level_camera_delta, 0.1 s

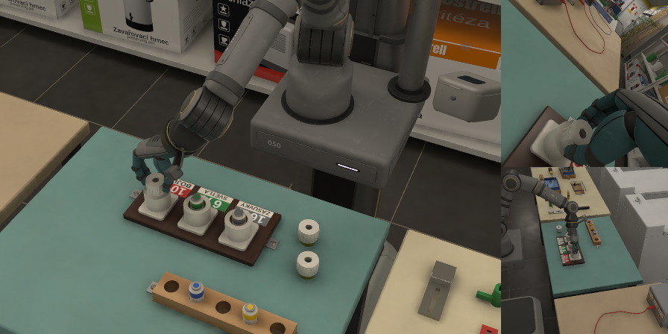R -158 855 850, 0 100 0, -85 0 53, 26, tips 12 19 104, 18 58 105, 3 58 105. Base. Camera 1775, 0 69 72, 100 0 0

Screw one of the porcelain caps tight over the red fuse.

R499499501500564500485t503522493i499484495m501493498 B500500500
